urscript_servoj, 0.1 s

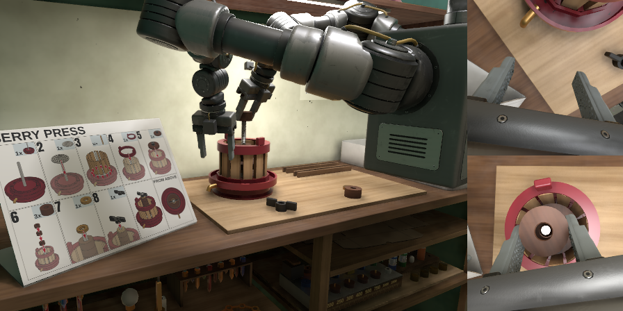R joints 119 -14 -109 72 -69 5 -7, 617 89 1060, 50 4 -86, 9 -100 0, 49. L joints 112 42 -112 108 -63 10 -77, 542 248 966, 15 -21 -97, -82 -57 0, 72. Torso joints 693. Base. Camera -278 831 1169, 77 -60 -20, -61 -79 2
servoj([2.0701, -0.2430, -1.9089, 1.2541, -1.2038, 0.0810, -0.1303]) # right
rq_move(140) # right
servoj([1.9497, 0.7307, -1.9480, 1.8934, -1.1082, 0.1742, -1.3443]) # left
rq_move(89) # left
set_torso([0.693])
set_base([0.000, 0.000, 0.0000])

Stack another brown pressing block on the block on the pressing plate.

servoj([2.0196, -0.2423, -1.9257, 1.2819, -1.1835, 0.0264, -0.1058]) # right
rq_move(163) # right
servoj([1.9503, 0.7309, -1.9478, 1.8947, -1.1085, 0.1737, -1.3436]) # left
